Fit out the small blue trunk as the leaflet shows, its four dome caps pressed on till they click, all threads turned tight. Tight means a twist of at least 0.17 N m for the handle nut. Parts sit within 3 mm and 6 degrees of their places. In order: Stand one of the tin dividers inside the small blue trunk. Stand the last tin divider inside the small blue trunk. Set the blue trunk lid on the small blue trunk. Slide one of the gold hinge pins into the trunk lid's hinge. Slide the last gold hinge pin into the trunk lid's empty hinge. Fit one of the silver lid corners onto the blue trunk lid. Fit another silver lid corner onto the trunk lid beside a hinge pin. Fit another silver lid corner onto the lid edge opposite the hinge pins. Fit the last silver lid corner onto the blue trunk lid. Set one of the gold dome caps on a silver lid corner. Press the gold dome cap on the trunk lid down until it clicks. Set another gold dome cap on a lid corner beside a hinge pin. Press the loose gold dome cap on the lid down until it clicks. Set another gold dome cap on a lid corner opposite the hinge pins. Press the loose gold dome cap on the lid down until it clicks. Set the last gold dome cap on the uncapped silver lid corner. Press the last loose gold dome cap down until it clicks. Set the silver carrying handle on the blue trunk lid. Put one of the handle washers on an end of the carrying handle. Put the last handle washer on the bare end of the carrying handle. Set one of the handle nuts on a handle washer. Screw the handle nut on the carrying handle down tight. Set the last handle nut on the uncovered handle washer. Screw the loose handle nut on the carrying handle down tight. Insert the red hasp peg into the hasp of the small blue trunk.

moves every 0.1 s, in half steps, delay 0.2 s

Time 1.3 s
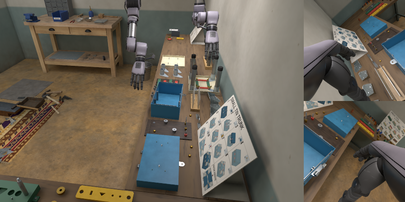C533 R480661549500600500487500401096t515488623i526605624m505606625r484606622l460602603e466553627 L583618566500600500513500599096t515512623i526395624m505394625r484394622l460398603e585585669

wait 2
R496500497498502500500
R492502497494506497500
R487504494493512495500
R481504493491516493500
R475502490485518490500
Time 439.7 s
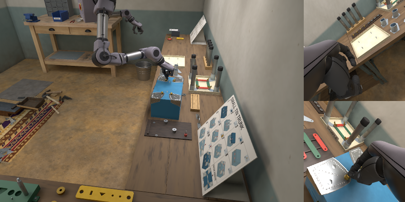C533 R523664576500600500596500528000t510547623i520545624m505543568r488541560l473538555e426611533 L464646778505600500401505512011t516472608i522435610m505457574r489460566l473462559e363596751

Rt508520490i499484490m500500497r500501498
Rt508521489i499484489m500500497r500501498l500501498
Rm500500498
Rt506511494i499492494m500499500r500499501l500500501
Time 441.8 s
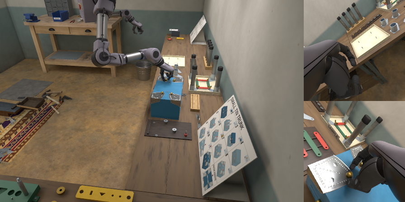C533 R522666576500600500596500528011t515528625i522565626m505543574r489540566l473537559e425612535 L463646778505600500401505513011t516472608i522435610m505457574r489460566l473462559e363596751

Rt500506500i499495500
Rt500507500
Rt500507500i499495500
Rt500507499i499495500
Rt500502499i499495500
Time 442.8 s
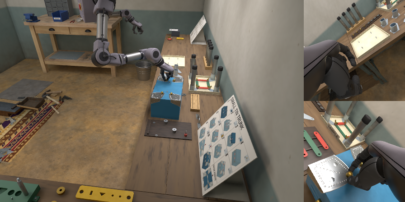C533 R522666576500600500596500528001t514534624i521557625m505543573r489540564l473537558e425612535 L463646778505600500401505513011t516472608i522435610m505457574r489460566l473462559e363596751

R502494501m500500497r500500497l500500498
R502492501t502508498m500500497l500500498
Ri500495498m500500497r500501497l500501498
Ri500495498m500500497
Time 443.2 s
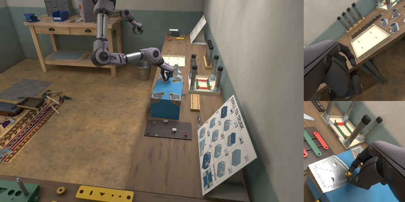C533 R522665576500600500596500528000t514536625i521556625m505543569r489540561l473537555e425611534 L463646778505600500401505513011t516472608i522435610m505457574r489460566l473462559e363596751

Rt502505499i500497499r500501499l500501499
Rm500501500r500500501l500501500
Rt501503499i500498499m500500501r500500501
Rt500501500i500499500r500499500l500499500
Rt500499500i500501500r500500499l500499500
R499500502
Rt501499500i500501500
Ri500502500
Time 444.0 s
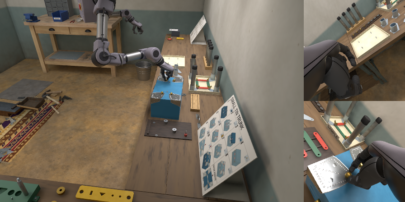C533 R522665576500600500596500528001t513534625i521557625m505543567r488541559l473538554e425611534 L463646778505600500401505513011t516472608i522435610m505457574r489460566l473462559e363596751

Rt501495499i501505500r500500501
Rt501494499i500506500m500500503r500499504l500500503
Rm500500505r500499505l500500504
Rt500498500m500500505r500499505l500500504
Rm500500504l500500503
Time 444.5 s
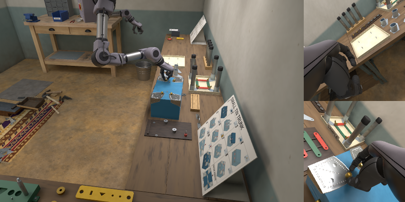C533 R522665576500600500596500528009t514529624i522562625m505543569r489541561l473538555e425611534 L463646778505600500401505513011t516472608i522435610m505457574r489460566l473462559e363596751

Rt500501500r500500502
hold
Rr500500501
hold
R500486500
R500464500
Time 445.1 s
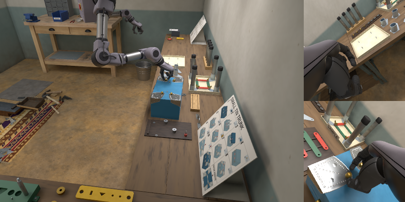C533 R522665576500600500596500528010t515529624i522563625m505543574r489540566l473538559e425611534 L463646778505600500401505513011t516472608i522435610m505457574r489460566l473462559e363596751

R500462500
R500478500
hold
hold
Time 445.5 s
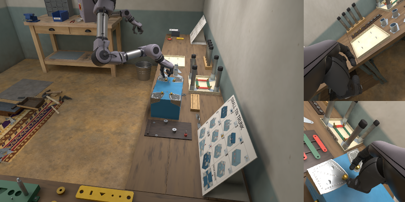C533 R522659576500600500596500528010t515529624i522563625m505543574r489540566l473538559e427608530 L464646778505600500401505513011t516472608i522435610m505457574r489460566l473462559e363596751

hold
Rt500499501i500503501m500500501
Rt500491502i501513503m500501512
Rt500476502i503527502m500510532
Rt501469500i503531499m500538546
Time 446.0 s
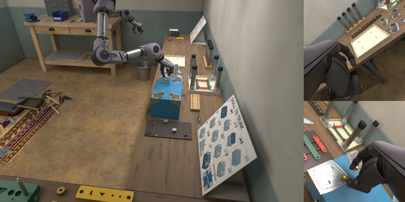C533 R522659576500600500596500528014t514526625i522568627m505543577r489540566l473538559e427608530 L463646778505600500401505513011t516472608i522435610m505457574r489460566l473462559e363596751

Rt501470497i503528496m500559536
Rt500480497m500544518
Rm500525502
Rt500496499m500511500
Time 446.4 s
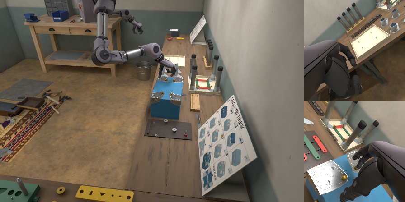C533 R522659576500600500596500528093t515492624i526604625m505595626r489540566l473538559e427608530 L463646778505600500401505513011t516472608i522435610m505457574r489460566l473462559e363596751

hold
Rm500504500
hold
R510494496t500503501i499492501m500497500 L503492493500494500500
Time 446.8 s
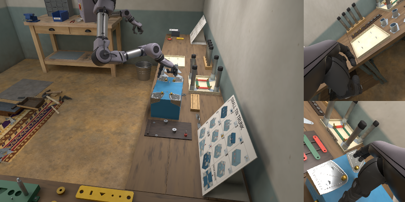C533 R522659576500600500596500528096t515487623i526605624m505606626r489540566l473538559e427608530 L463646778505600500401505513011t516472608i522435610m505457574r489460566l473462559e363596751

R528482490497498501500t500507502i499489502m500493500 L508480482500482500500
R553472481496494500500t500510501i499488501m500490500 L515466465500468500500
R575470475496492500500t500511501i499489500m500489500 L521452450500456500500
R589478474496492498500t500511500i499490500m500489500 L525444445500450500500
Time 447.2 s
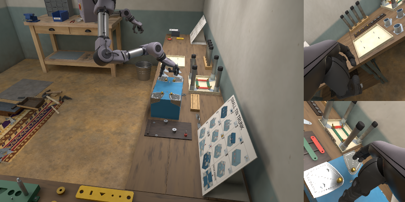C533 R528655574500600499595501530088t515494625i525595626m505599625r489540566l473538559e434606527 L465642774505600500400505499011t516472608i522435610m505457574r489460566l473462559e362598749

R596492477498492499500t500510500i499490500m500489500 L525440445500448500500
R596512483501492498500t500510500i499490500m500490500 L522444453500452500500
R590532487502494496500t500510500i499489500m500490500 L518456462500462500500
R580550494502494496500t500509500i499489500m500489500 L510474476502478501500
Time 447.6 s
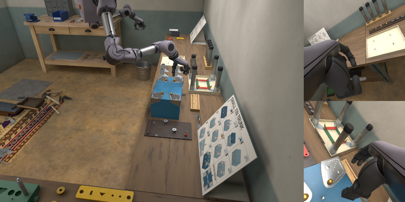C533 R549654569500600498593501536061t515507625i524581626m505586626r489540566l473538559e450607532 L470629763505600502407505463011t516472608i522435610m505457574r489460566l473462559e372614734

R573564502503492497500t500509500i499489500m500489500 L502490490501492503500
R565576505504494495500t500509500i499494500m500489500 L501498498499498502500
R557584508502494494500t500510500i500495500m500494500
R546578510502496494500t500506500m500494500
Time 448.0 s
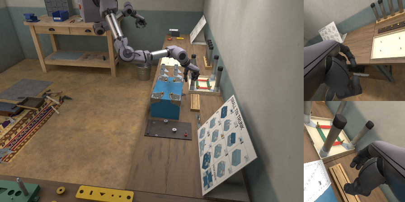C533 R565666569502600501591498541036t515519625i522568626m505572626r489540566l473538559e462612547 L471626760504600503412505453011t516472608i522435610m505457574r489460566l473462559e380619726

R533560509502498496500t500505500
R519540506501498498500t500503499i500498499m500498499
R506518502t500503500i500500499m500499500
R500506500499500497500
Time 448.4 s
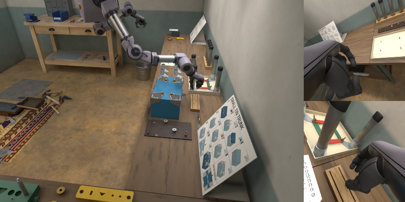C533 R573680571504600503590495544025t515526625i522565625m505566625r489540566l473538559e472612559 L471626760504600503412505453011t516472608i522435610m505457574r489460566l473462559e380619726

Ri500501500
R500500500
B502500497
B510501487
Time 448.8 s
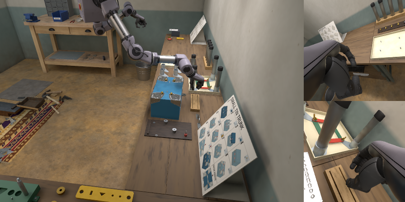C533 R573680571505600502590495544023t515528625i522566625m505566626r489540566l473538559e472613559 L471626760504600503412505453011t516472608i522435610m505457574r489460566l473462559e380619726

B521503472
B532505457
B540506447
B547507438
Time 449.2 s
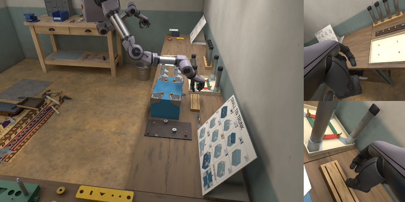C533 R575680561505600502593494536023t515528625i522566625m505566626r489540566l473538559e473613558 L488626758505600502408505460011t516472608i522435610m505457574r489460566l473462559e395619731

B552507430
B555507426
B554506428
B552506431
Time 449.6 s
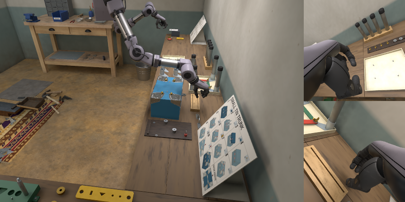C533 R577680538506600501598494517023t515528625i522566625m505566626r489540566l473538559e476613555 L531626748505600501402505479011t516472608i522435610m505457574r489460566l473462559e434619740

B546506438
B539506447
B530505459
B521503471
